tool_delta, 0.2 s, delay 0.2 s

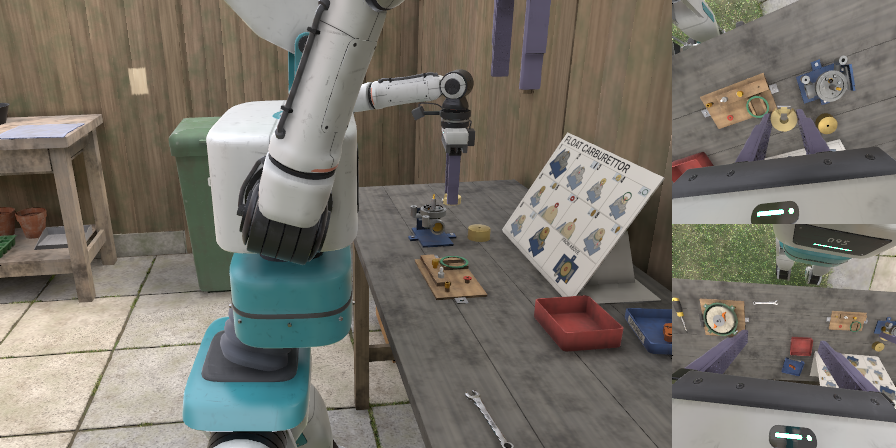R 241 95 828, 0 100 0, -1 0 100, 128. L 264 434 1337, 0 100 0, 9 0 100, 46. Base. Camera 1437, -1 35 94, 100 2 0

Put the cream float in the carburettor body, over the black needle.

R500500500500500500500 L526589492500500467498 B500500500
